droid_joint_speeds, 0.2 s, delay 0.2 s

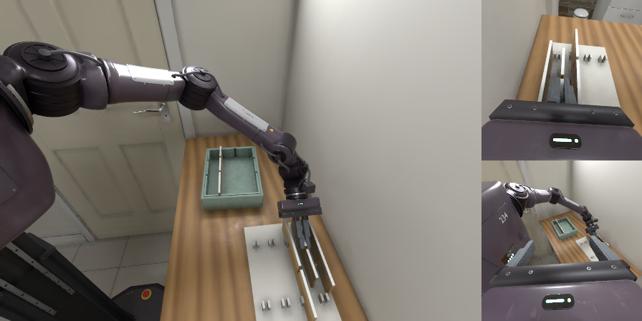R joints 50 68 -13 135 -55 46 -90, 318 -63 516, -10 92 -38, 99 11 0, 110. L joints 54 62 -84 61 -28 44 -141, 567 360 67, 40 -70 -60, -87 -50 0, 6. Torso joints 838. Base. Camera 547 5 635, -32 69 -64, 92 40 -2

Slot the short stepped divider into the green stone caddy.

[-0.01, 0.01, 0.01, 0.01, 0.01, 0.00, 0.00, 0.00, 0.11, 0.18, 0.03, 0.26, -0.11, -0.08, 0.06, 1.00, 0.000, 0.000, 0.000, 0.00]
